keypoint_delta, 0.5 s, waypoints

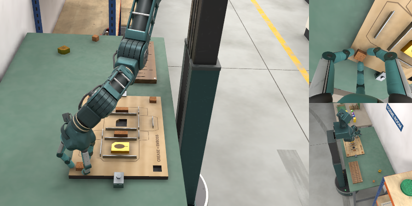R -174 823 792, 1 100 0, 100 -1 3, 39, tips 0 -27 152, 24 14 153, -24 14 152. Base. Camera 853, 4 59 81, 100 -6 0

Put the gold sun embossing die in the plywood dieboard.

R501483500502499499493500500t500500500i500500500m499500500 B500500500
